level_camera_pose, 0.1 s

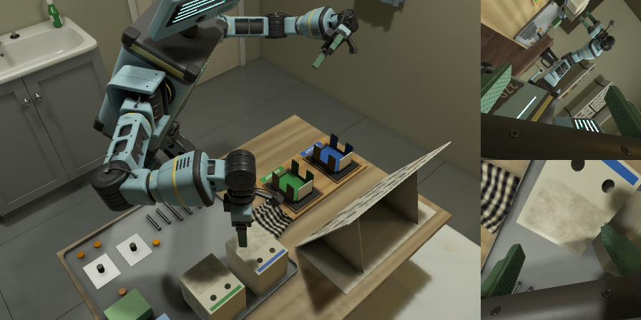R -25 865 650, 0 100 1, -6 1 -100, 90. L 268 775 1323, -53 22 -82, 35 -83 -44, 110. Base. Camera 1029, -3 69 72, 100 4 0
R494716412500600501494501400090 L567694581447522418535417456110 B500500500

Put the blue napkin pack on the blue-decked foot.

R482716399500600501476501403090 L568694581447520417538419456110
